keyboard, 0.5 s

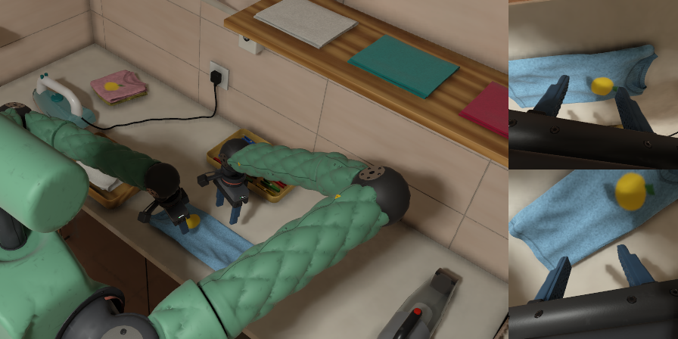R 25 1234 1152, -7 100 -3, -54 -1 84, 66. L -108 1240 1113, 16 96 25, -55 -12 83, 66. Base. Camera 1340, 6 68 73, 100 -8 0

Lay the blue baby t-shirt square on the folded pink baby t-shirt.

R> a18 f14 w23 k4 q14 j4 L> d27 f9 s11 k6 q13 l1
